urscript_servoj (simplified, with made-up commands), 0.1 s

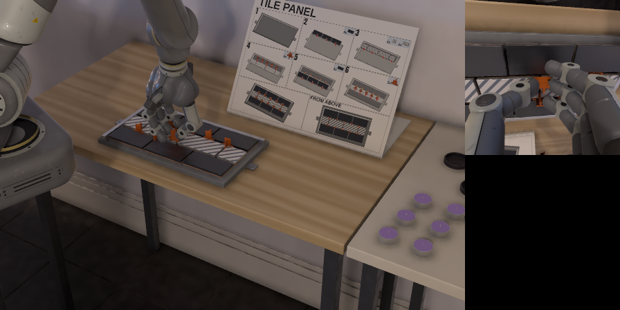R joints 33 26 37 134 -20 25 -104, 454 56 62, 6 18 -98, -36 92 15, 12, tips 0 -16 175, 30 12 177, 0 18 179, -30 12 177. Torso joints 745. Base. Camera -239 -1129 906, 49 67 -56, 80 -60 -2
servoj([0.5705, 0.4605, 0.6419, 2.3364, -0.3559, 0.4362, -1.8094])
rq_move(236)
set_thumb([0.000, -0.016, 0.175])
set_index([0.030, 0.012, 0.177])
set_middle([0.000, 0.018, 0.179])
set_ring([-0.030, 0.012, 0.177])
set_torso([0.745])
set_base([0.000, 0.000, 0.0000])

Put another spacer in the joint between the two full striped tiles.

servoj([0.5235, 0.4410, 0.6041, 2.3594, -0.3664, 0.3868, -1.7541])
rq_move(255)
set_thumb([0.000, -0.012, 0.173])
set_middle([0.000, 0.010, 0.176])
set_base([0.000, 0.000, -0.0003])
